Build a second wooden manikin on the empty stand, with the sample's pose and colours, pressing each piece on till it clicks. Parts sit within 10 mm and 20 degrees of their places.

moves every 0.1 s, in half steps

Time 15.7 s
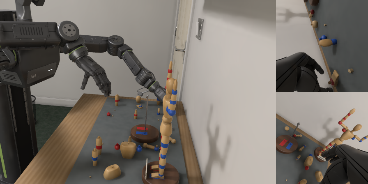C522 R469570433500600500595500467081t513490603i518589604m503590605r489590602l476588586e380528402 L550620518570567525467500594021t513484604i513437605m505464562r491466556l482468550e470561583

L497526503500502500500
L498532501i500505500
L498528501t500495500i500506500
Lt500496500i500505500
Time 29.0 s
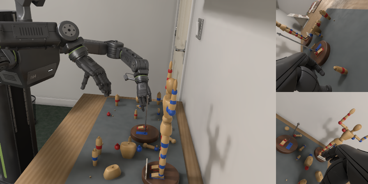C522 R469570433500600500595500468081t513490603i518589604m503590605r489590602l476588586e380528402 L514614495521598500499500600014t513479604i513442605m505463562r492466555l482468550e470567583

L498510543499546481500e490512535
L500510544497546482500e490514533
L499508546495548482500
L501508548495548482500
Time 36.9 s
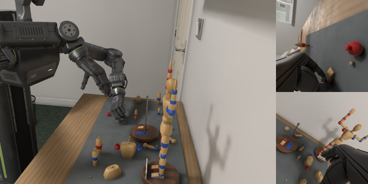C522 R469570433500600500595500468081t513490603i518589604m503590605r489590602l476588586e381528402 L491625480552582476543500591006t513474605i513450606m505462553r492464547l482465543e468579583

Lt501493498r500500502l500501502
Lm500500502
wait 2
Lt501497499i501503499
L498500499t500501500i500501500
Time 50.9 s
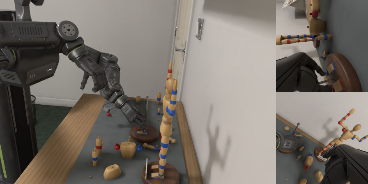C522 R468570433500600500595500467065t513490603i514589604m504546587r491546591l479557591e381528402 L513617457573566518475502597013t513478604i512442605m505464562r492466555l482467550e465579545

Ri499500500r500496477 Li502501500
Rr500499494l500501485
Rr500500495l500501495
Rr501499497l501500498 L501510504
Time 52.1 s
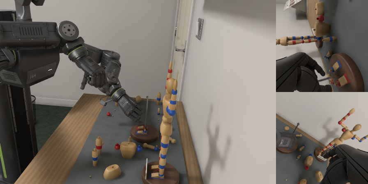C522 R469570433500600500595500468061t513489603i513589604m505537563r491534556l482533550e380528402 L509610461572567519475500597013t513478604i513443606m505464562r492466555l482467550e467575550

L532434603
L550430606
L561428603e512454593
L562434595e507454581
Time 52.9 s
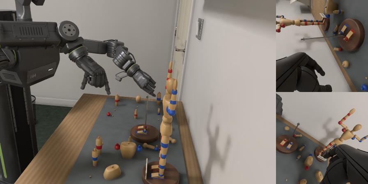C522 R469570433500600500595500468061t513489603i513589604m505537563r491534556l482533550e380528402 L523591487572567519475500597013t513478604i513442606m505463563r492466555l482467550e471564575

hold
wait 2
L498502501
R500502508504502499500
R500506521517504499500
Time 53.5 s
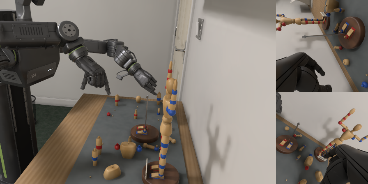C522 R469570433500600500595500467061t513489603i513589604m505537563r491534556l482533550e381528402 L524591488572567519475500597013t513478604i513442606m505463563r492466555l482467550e471564575

R502510542536508498500
R506510566561514499500e507512498
R509506590587524502500e507516496
R512492610611534505500e510524495
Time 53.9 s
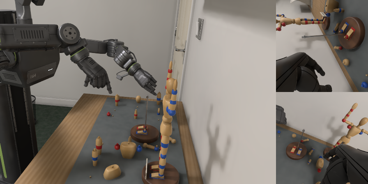C522 R470571440501598521593507464061t513489603i513589604m505537563r491534556l482533551e381530402 L524591488572567519475500597013t513478604i513442606m505463563r492466555l482467550e471564575

R517470622636546511500e511532491
R525444620658560521500e510540488
R536414604678570533500e512542489
R550388571697580547500e508552486
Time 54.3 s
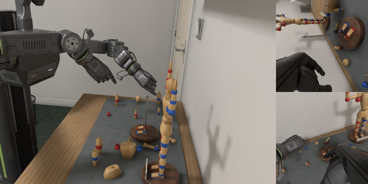C522 R473565461509560579581542459061t513489603i513589604m505537562r492534556l482533551e383535400 L524591488572567519475500597013t513478604i513442606m505463563r492466555l482467550e471564575

R566372523711588562500e506556485
R582376463726594576500e504556487
R593400404734594589500
R596444351742594598500
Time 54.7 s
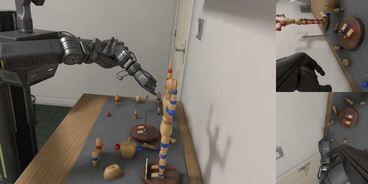C522 R487540463556458572542589519061t513489603i513589604m505537562r492534556l482533551e383543398 L524591488572567519475500597013t513478604i513442606m505463563r492466555l482467550e471564575

R588500311747594601500
R569564293747592601500
R541622295744594600500
R510668317735594596500
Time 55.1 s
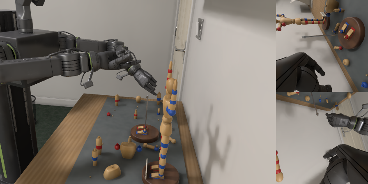C522 R501544429592474470536526589061t513489603i513589604m505537562r492534556l482533551e382552396 L524591488572567519475500597013t513478604i513442606m505463563r492466555l482467550e471564575

R476694353722598590500
R446700393704602585500
R421684427683606580500
R406652458655604575500
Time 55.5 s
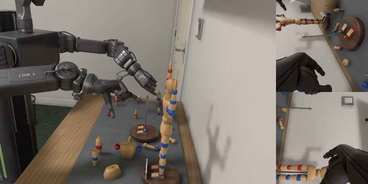C522 R495577407557566452581465547061t513489603i513589604m505537562r492534556l482533551e380558395 L524591488572567519475500597013t513478604i513442606m505463563r492466555l482467550e471564575

R402612478627598566500
R409578492595586559500e496492499 Le500498500
R421548500571570550500e500488500
R436530504549554539500e504488501
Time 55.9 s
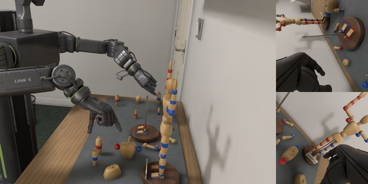C522 R479593406513598487598485485061t513489603i513589604m505537562r492534556l482533551e378559395 L523591488572567519475500597013t513478604i513442606m505463563r492466555l482467550e471564575

R455516506531538528500e504492501
R472510504518524518500e504494501
Re504494501
R493502504503504503500
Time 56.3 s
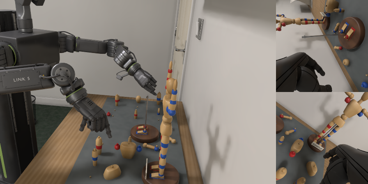C522 R473595406500600500595500468061t513489603i513589604m505537562r492534556l482533551e378558394 L524591488572567519475500597013t513478604i513442606m505463563r492466555l482467550e471564575

R497500503
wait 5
R497502503
hold
hold
hold
R498528501509500496500t500503501i500497501 L491500522
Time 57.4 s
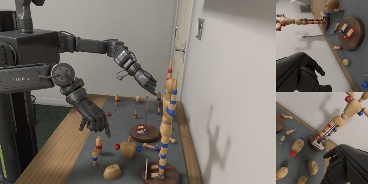C522 R473595407500600500595500468061t513489603i513589604m505537562r492534556l482533551e377558394 L524591488572567519475500597013t513478604i513442606m505463563r492466555l482467550e471564575

R496554501518500495500t500509501i500492501 L483498545
R496578499526500491500t500511501i500489501 L473498569
R496582499526502491500t500512500i500488500 L467498584
R498562501521502494500t500511500i500487500 L467502586
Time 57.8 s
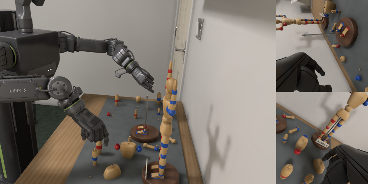C522 R473603407503600509595500468047t513499605i513579605m505537562r492534556l482533551e375562394 L521590494572567519475500597013t513478604i513442606m505463563r492466555l482467550e470564584

R498536501t500512500i500487500 L469504578
R498516501505500497500t500507500i500494500r500500499l500500499 L478506554
Rt501520498i501482498m500500498r500500498l500500498
Rt500502500i500498500m499500500r500500499l500500499
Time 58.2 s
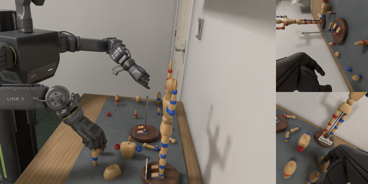C522 R473609407505599516594501467028t513511605i513566605m505537562r492534556l482533550e374563394 L517591505572567518475500597013t513478604i513442606m505463563r492466555l482467550e467565594

Rt500502500i500496500m499500500 L498502506
Rt499495501i499506501m500500501r500500501l500500501
hold
Rt500499500
R500508500
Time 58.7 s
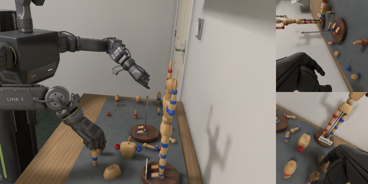C522 R473609407505599516594500467023t513514605i513564605m505537562r492533555l482533550e373563394 L517591506572567519475500597013t513478604i513442606m505463563r492466555l482467550e467565594

R500516500i500501500
R500522500
R499524502
R499522502
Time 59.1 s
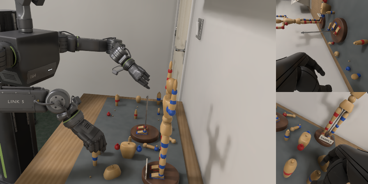C522 R473612407505599516594500467024t513514605i513565606m505537562r492533556l482533550e374564394 L517591506572567519475500597013t513478604i513442606m505463563r492466555l482467550e467565594

R499518502
hold
R498506501
hold
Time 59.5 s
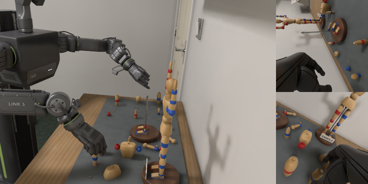C522 R473614407505599516594500467024t513514605i513565606m505537562r492533556l482533550e374565394 L517591506572567519475500597013t513478604i513442606m505463563r492466555l482467550e467565594

hold
hold
Rt500503500i500497500
Rt500505500i500495500
Rt500505500i500495500
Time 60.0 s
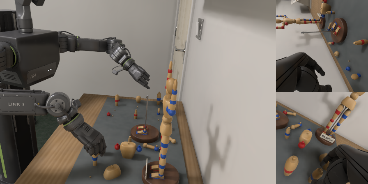C522 R473614407505599516594500467021t513516605i513562606m505537562r492533556l482533550e374565394 L517591506572567519475500597013t513478604i513442606m505463563r492466555l482467550e467565594

Rt500505500i500494500
Rt500504500i500494500
Rt500504500i500494500
Rt500504500i500494500
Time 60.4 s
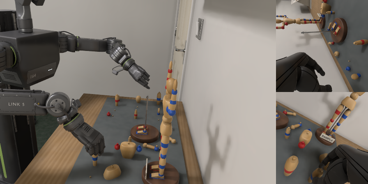C522 R473614407505599516594500467012t513522605i513556606m505537562r492533556l482533550e374565394 L517591506572567519475500597013t513478604i513442606m505463563r492466555l482467550e467565594

Rt500504500i501494500
Rt500504500i501494500
Rt500501499i500497499
Rt500506498i500494498m500500499r500500499l500500499
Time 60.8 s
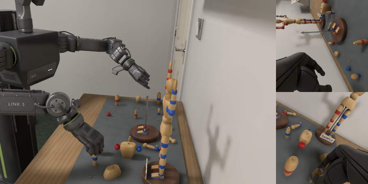C522 R473614407505599516594500467008t513524605i513551606m505537562r492533556l482533550e374565394 L517591506572567519475500597013t513478604i513442606m505463563r492466555l482467550e467565594

Rt500510497i501491496m500500497r500500497l500500498
Rl501500498
Rt501510498m500500497l501500498
Ri501492498m500500497r500500498l501501498
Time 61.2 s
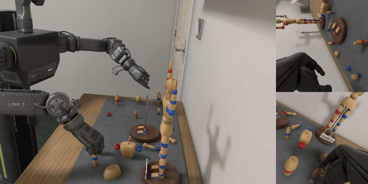C522 R473614407505599516594500467007t513525604i513551605m505537559r492533553l482533548e374565394 L517591506572567519475500597013t513478604i513442606m505463563r492466555l482467550e467565594

Rr500500498
Rm500500497r500500498l500500498
hold
Rm500500498r500500498l500500498
R499496502m500500498r500500498
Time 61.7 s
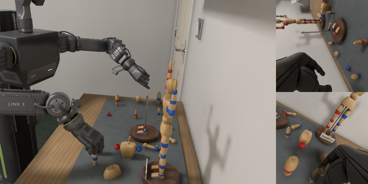C522 R473614407505599516594500467007t513525604i513551606m505537556r492533550l482534545e374565394 L517591506572567519475500597013t513478604i513442606m505463563r492466555l482467550e467565594

R499490502
R499482502m500500498r500501498l500501498
R499474504
R508460515
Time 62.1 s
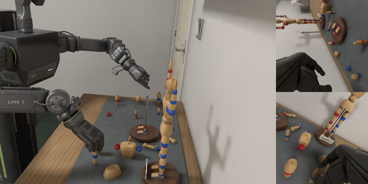C522 R473612407505599516594500467007t513525604i513551606m506537554r492534548l482535543e374564394 L517591506572567519475500597013t513478604i513442606m505463563r492466555l482467550e467565594

R521448529
R541442554e551480511
R559442576m500501499r500501500e574474517
R573448592 Le501494496
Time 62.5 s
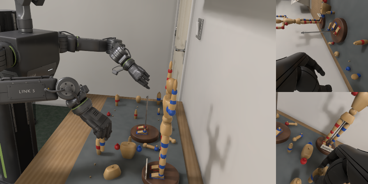C522 R478604413505599516594500467007t513525604i513551606m506537553r492534548l482535543e380562395 L517591506572567519475500597013t513478604i513442606m505463563r492466555l482467550e467565594

R582454603e606478537
R589464607
R591476608r499501499
R596486607
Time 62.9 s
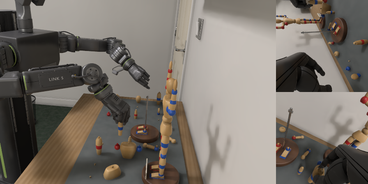C522 R494597431505599516595501467007t513525604i513551606m506538552r492535547l482535543e397559402 L517591506572567519475500597013t513478604i513442606m505463563r492466555l482467550e467565594

R596498605
R595510603
R592522598e597504589
R578532581e580504582
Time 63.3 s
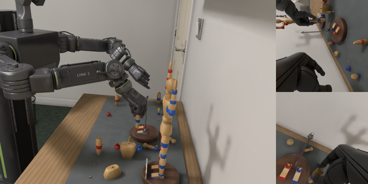C522 R507598445504599516594501467007t513525604i513551606m506538552r491536547l482535543e413560414 L517591506572567519475500597013t513478604i513442606m505463563r492466555l482467550e467565594

R561534562e558510567
R537528538e533510543
hold
hold
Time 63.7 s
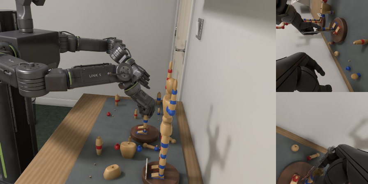C522 R516602453505599516595501467007t513525604i513551606m506538552r491536547l482535543e421561422 L517591507572567519475500597013t513478604i513442606m505463563r492466555l482467550e467565594

hold
R498502499501500498500
hold
hold
R496504499499500498500
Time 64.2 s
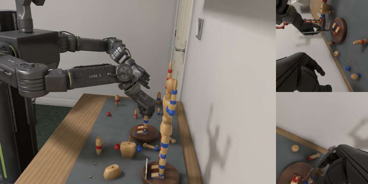C522 R516603453506598516595500467007t513525604i513551606m506538552r491536547l482535543e421561422 L517591507572567519475500597013t513478604i513442606m505463563r492466555l482467550e467565594

R496506499499500496500
R496508499
R496510499
R496510499
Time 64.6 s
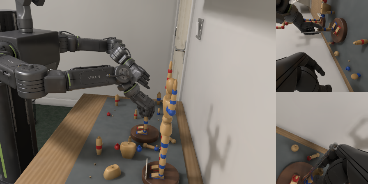C522 R516604453507598516595498467007t513525604i513551606m506538552r491536547l482535543e420562422 L517591507572567519475500597013t513478604i513442606m505463563r492466555l482467550e467565594

R498512499
R498512501
R498514501
hold
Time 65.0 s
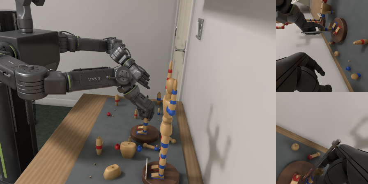C522 R515605453508598516595498467007t513525604i513551606m506538552r491536547l482535543e420563422 L517591507572567519475500597013t513478604i513442606m505463563r492466555l482467550e467565594

hold
hold
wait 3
R498504499
hold
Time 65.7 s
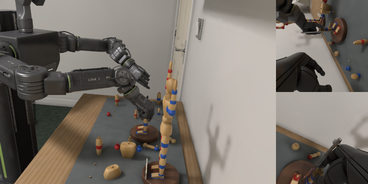C522 R515606453508598516595498467007t513525604i513551606m506538552r491536547l482535543e420563422 L517591507572567519475500597013t513478604i513442606m505463563r492466555l482467550e467565594

hold
R496502499t501504499i501495499
Rt499500500i500499500
Rt500499500i500501500
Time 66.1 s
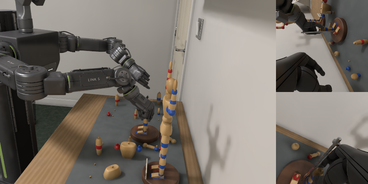C522 R515606452508598516595498467008t513524605i513552606m506538552r491536547l482535543e420563421 L517591507572567519475500597013t513478604i513442606m505463563r492466555l482467550e467565594

R498500499t500498500i500502500
Rt500498500
R498494501t500497500i499503500
R498478501t500495500i500506500m500499504r500500502l500500502
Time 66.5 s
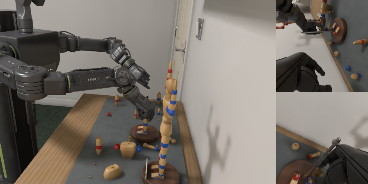C522 R515606452507598516595498467011t513522605i513554606m506538552r491536547l482535543e420563421 L517591507572567519475500597013t513478604i513442606m505463563r492466555l482467550e467565594

R493464502t500497500m500499503r500499503l500499503
R479460506499500502500m500499506r500498506l500498505
R463464512m500500505
R466478511501500502500m500500505r500500503l500500503
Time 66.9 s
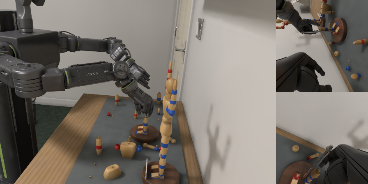C522 R512600454507598516594499467016t512519605i513559606m506537559r491534553l481533548e419560420 L517591507572567519475500597013t513478604i513442606m505463563r492466555l482467550e467565594

Rm500500504r500500502l501500501
R489498503m500500502l501500501
R496500501499500502500r500500502l501500501
Rm500500501l500500501
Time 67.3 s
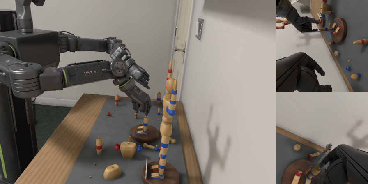C522 R511599454506598517594500467017t512519605i513560606m506537562r491534554l482533549e418560419 L517591507572567519475500597013t513478604i513442606m505463563r492466555l482467550e467565594

Rl500500501
hold
R496504501
R494508500
R494516500
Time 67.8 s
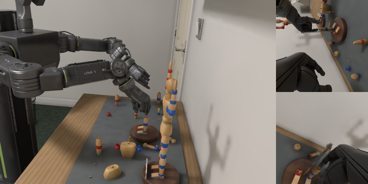C522 R510599454506599516594500467016t512519605i513560606m506537562r491534555l482533550e418560419 L517591507572567519475500597013t513478604i513442606m505463563r492466555l482467550e467565594

R496520499
R498522499
R499524498i499500500
R499524498i499501500
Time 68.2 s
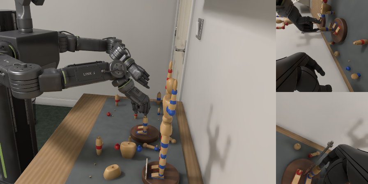C522 R510600454507598516594499467015t512519605i513556605m506537562r491534555l482533550e418561418 L516591507572567519475500597013t513478604i513442606m505463563r492466555l482467550e467565594

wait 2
R498520499501500502500i499505501
Ri499506501
Ri499507501
Ri499508502
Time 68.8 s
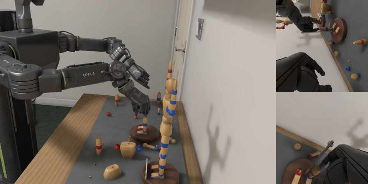C522 R510601454508598516595498467015t512519605i513556604m506537562r491534555l482533550e418561418 L516591507572567519475500597013t513478604i513442606m505463563r492466555l482467550e467565594

Ri499508502
R498518499i499509502 L498502499499500502500t499503500i499498500
R496506499 L491504504498498508500t499508500i499493500
R496494501e502484501 L478508510495496517500t500507500
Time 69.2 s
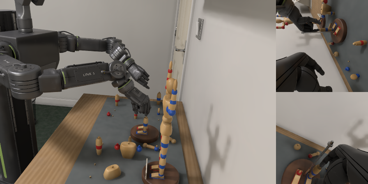C522 R510600454508598516595498467017t512519605i513560605m506537562r491534555l482533550e418561418 L516591507570569519474500597019t512483604i512438606m505463563r492466555l482467550e467565594

R496486501 L468512518492492527500t500505500
R494480498i499505501 L458516523490490535500
R484476483i500499500 L450518529489488538500
R471480462i500495500 L445522530486488542500
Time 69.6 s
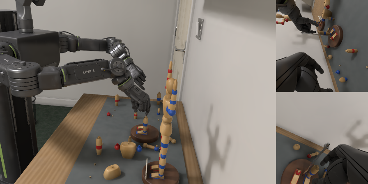C522 R509598453506598516594499467019t512519605i512564606m506537562r491534555l482533550e417559418 L509594510556581518469500595024t512486604i512435606m505463563r492466555l482467550e466565597

R456486435 L445526532485486544500
R446490415i500496499 L447528532485486544500e484502535
R435492400 L448528535485486544500e481502538
R429494394 L446526534483488543500e478504541
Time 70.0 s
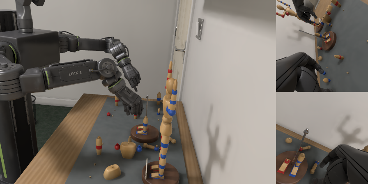C522 R501596440507598517594499467016t512519605i512559605m506537562r491534555l482533550e408559409 L500598515534593514462500593024t512486604i512435606m505463563r492466555l482467550e463566603

R428494391 L444526536481488542500e474504545
R428494389 L444524536481488542500
R429492392 L444524536479486542500
R432490397 L444524536479486542500
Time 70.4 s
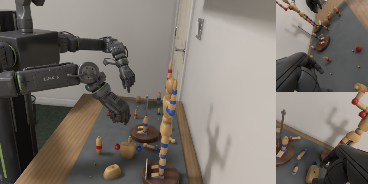C522 R490594423507598517594499467016t512519605i512559605m506537562r491534555l482533550e394559400 L491602521512599505456501590024t512486604i512435606m505463563r492466555l482467550e459567611

R439490409e431494472 L445526532480488540500
R449490425e444492479 L448530527480488540500
R465494450 L457534519482490534500
L465538513483490528500
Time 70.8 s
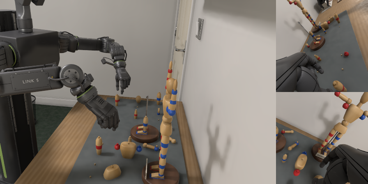C522 R482593411506598517595499467016t512519605i512559605m506537562r491534555l482533550e384558396 L483607524492600495450500587024t512486604i512435606m505463563r492466555l482467550e453568618

R493500490 L477530506490494520500
L486518504
hold
hold
